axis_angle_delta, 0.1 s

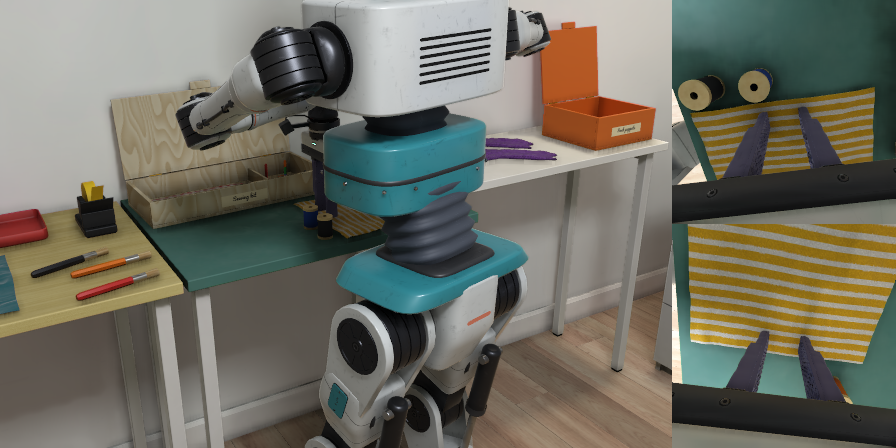R 312 -275 27, 0 0 -100, 98 -20 0, 40. L 351 -74 26, 0 0 -100, 98 -19 0, 40. Base. Camera -813 889 580, 71 -60 -36, -65 -76 -2

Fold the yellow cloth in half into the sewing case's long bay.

right position: 0.0 0.0 -1.3; rotation: 0.25 -0.94 -0.22 0.1
left position: 0.0 0.0 -1.2; rotation: -0.41 -0.75 -0.52 0.1
